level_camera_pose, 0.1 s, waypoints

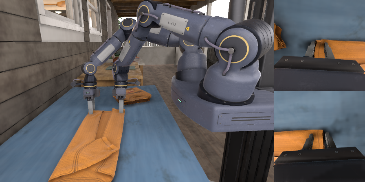R -244 348 826, 1 99 -12, -3 12 99, 37. L -88 348 830, -2 99 -12, 4 -12 -99, 29. Base. Camera 363, 0 28 96, 100 2 0
R439587456501599488497512599037 L478587458498599488504488401029 B500500500

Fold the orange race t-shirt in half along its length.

R439587455501599485497515599024 L478588456499599485504485401023
